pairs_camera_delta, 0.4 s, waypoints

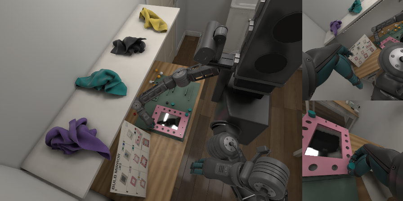R -3 179 1310, 11 53 84, 64 61 -47, 20, tips 14 29 125, 24 64 126, 6 64 126, -10 40 66. L 214 252 617, 11 54 84, 93 25 -28, 96, tips 15 12 123, 21 -106 124, 4 -106 125, -13 -107 122. Base. Camera 1250, -11 -54 -84

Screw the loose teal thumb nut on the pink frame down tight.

R: position x=+1 y=-1 z=+1 rotation rx=+5.1 ry=+22.8 rz=+35.6 grip=-17 thumb thumb_x=+1 thumb_y=+14 thumb_z=-4 index index_x=-1 index_y=-6 index_z=-2 middle middle_x=+0 middle_y=-6 middle_z=-3 ring ring_x=+0 ring_y=+0 ring_z=-3 | L: position x=+0 y=+0 z=+0
